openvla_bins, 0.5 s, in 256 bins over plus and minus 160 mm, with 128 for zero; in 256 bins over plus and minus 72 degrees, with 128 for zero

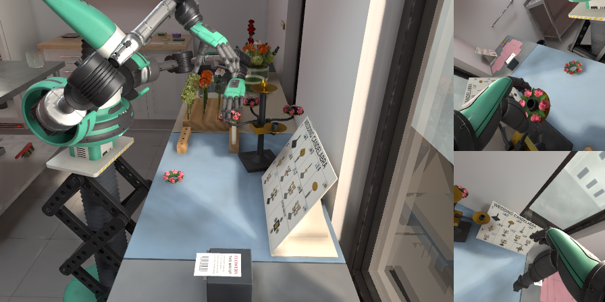R -33 -230 1029, -1 89 46, 97 12 -20, 96, tips 15 -12 123, 21 106 124, 4 106 125, -13 107 122, -28 104 102. L 14 -139 1376, 2 90 44, 28 -43 86, 76, tips 14 -1 125, 25 -94 125, 6 -90 125, -10 -41 59, -22 -41 54. Base. Camera 743, 1 -89 -46

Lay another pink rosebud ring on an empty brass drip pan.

128 128 128 128 128 128 255 128 128 128 128 128 128 128 128 128 128 128 128 128 128 128 128 128 128 128 128 128 211 127 136 127 129 122 128 128 126 128 128 128 128 128 128 128 128 128 128
